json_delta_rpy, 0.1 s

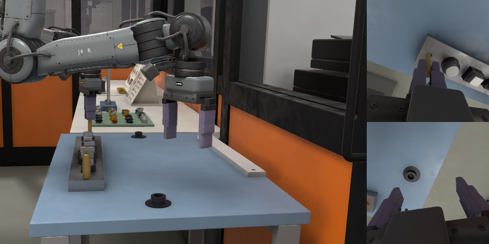R 330 -376 152, 0 0 -100, 51 -86 0, 94. L 137 227 98, 0 0 -100, 26 -97 0, 11. Base. Camera 144 -1240 333, 20 97 -17, 98 -20 3

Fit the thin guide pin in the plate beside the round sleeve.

{"left": {"position": {"x": -0.9, "y": -0.9, "z": -0.6}, "grip": 0.00}}
